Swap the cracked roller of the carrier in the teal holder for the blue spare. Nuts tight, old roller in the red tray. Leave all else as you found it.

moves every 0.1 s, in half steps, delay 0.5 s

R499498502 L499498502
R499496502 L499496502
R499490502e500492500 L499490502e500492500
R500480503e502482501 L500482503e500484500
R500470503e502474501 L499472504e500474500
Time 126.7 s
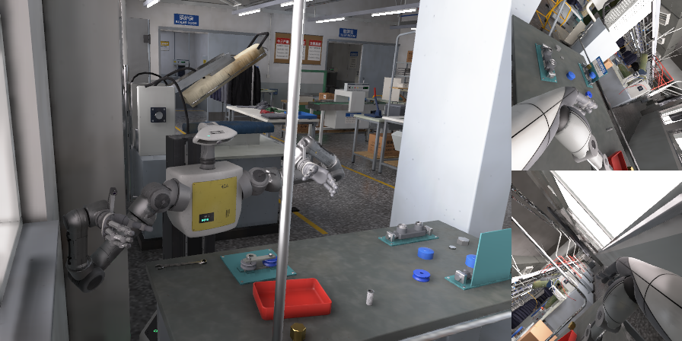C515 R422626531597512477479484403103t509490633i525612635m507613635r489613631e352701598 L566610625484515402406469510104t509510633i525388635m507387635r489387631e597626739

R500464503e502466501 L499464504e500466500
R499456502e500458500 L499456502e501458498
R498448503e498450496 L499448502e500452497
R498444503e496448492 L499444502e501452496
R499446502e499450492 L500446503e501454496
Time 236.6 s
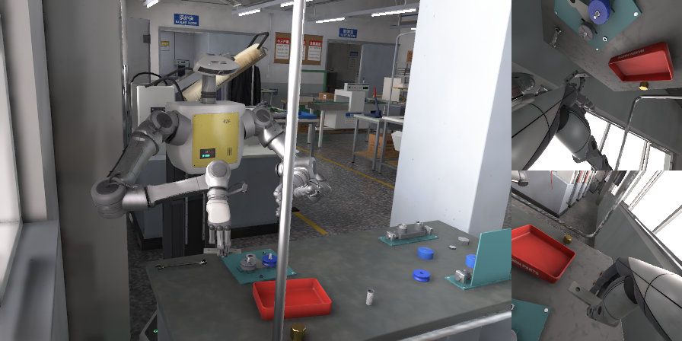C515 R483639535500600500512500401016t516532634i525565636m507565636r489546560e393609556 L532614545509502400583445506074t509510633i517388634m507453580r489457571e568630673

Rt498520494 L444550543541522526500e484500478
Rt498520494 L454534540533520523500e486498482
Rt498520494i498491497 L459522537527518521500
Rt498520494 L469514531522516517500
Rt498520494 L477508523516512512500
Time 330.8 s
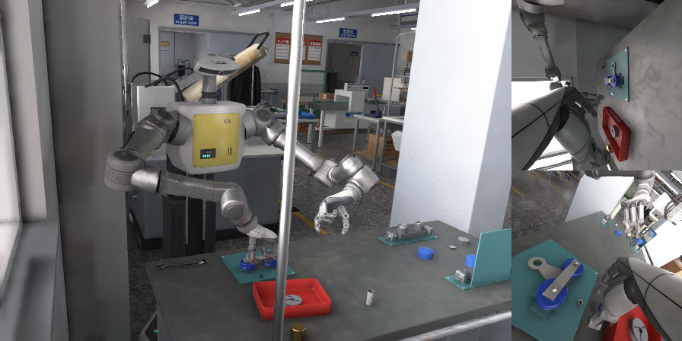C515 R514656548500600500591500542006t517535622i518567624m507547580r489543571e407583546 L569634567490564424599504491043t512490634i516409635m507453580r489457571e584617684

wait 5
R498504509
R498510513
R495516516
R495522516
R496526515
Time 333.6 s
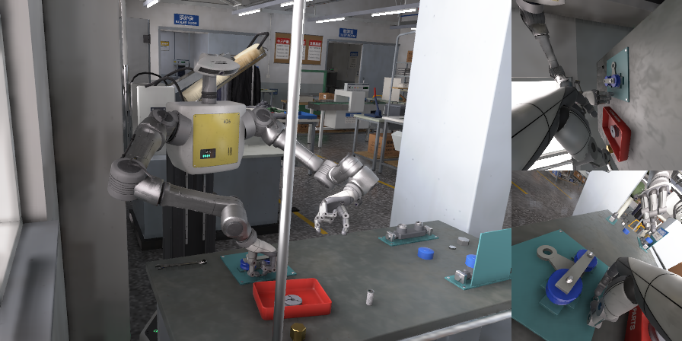C515 R513668552500600500590500544001t518538622i519564624m507547580r489543571e408591548 L569634567490564424599504491043t512490634i516409635m507453580r489457571e584617684

Rm500500497r500500497
Rm500500497r500500497
Rm500500497r500500497
Rm500500497r500500497
Rm500500497r500501497
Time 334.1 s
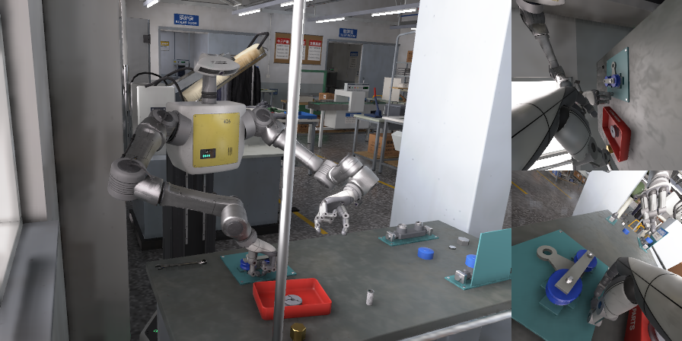C515 R513668552500600500590500544000t518539622i519562624m507547578r489543569e408591548 L569634567490564424599504491043t512490634i516409635m507453580r489457571e584617684

hold
Rm500500497r500501498
hold
Rm500501498r500501498
hold
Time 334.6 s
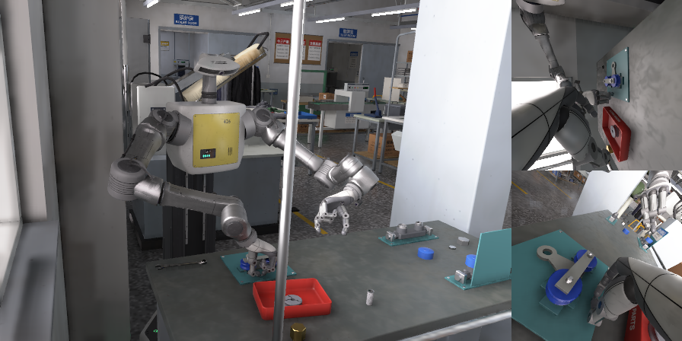C515 R513668552500600500590500544000t518539622i519562624m507547572r489543564e408591548 L569634567490564424599504491043t512490634i516409635m507453580r489457571e584617684

hold
R498494503m500501499r499501500
R498486503
R499474502
R499462502500498500500
R498448503500492500500e503466492
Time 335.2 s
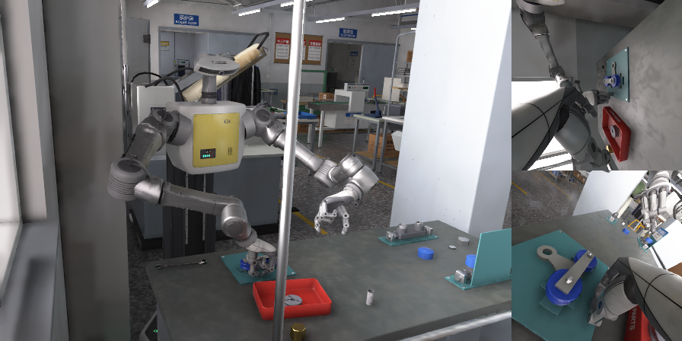C515 R513668552500600500590500544000t518539622i519562624m507548568r489545560e408591548 L569634567490564424599504491043t512490634i516409635m507453580r489457571e584617684

R494440508500482500500
R488452516502458501500
R481468521502432501500
R479482524502420501500
R478492526502416501500
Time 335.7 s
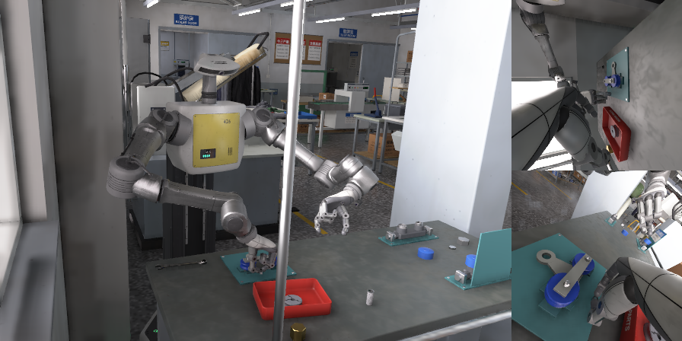C515 R513662552500600500590500545000t518539622i519562624m507549568r488546561e407586546 L569634567490564424599504491043t512490634i516409635m507453580r489457571e584617684

R477498527502416501500
R477498527502416501500
R477496527502414501500e568498507
R479498527502418501500
R483502522500432503500
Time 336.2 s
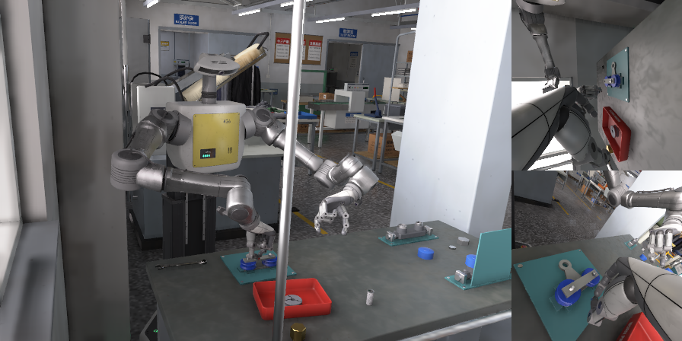C515 R509653556500600499557501582000t518539622i519562624m507549567r488546561e414584546 L569634567490564424599504491043t512490634i516409635m507453580r489457571e584617684

R485506516500448503500
R489510512499470502500
R492512507499488502500
R495508504
hold
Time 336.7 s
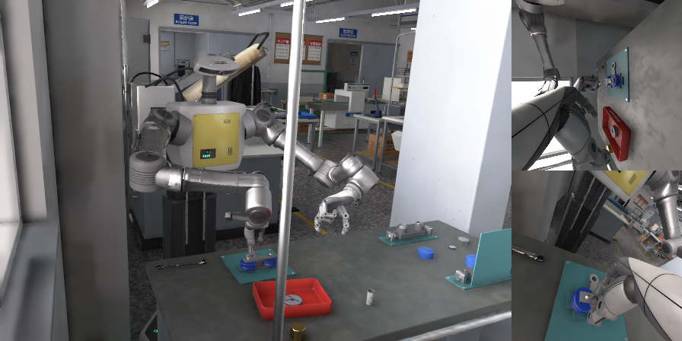C515 R504653562501600500487500599000t518539622i519562624m507549567r488546561e427584547 L569634567490564424599504491043t512490634i516409635m507453580r489457571e584617684

R499500502
hold
hold
hold
hold
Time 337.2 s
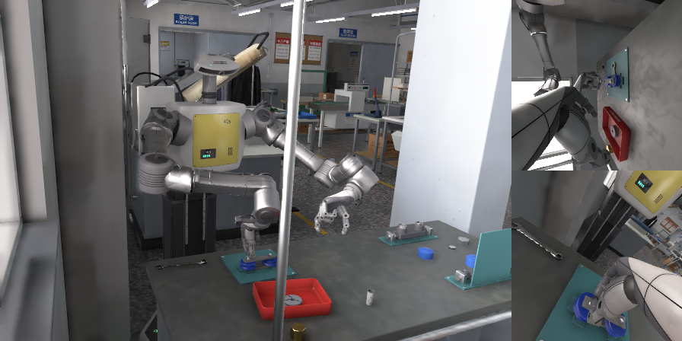C515 R502656564500600500469500595000t518539622i519562624m507549567r488546561e430585548 L569633567490564424599504491043t512490634i516409635m507453580r489457571e584617684

R499500502
R499502502
R499504502
R499506502
R499506502
R497506500
R496506502
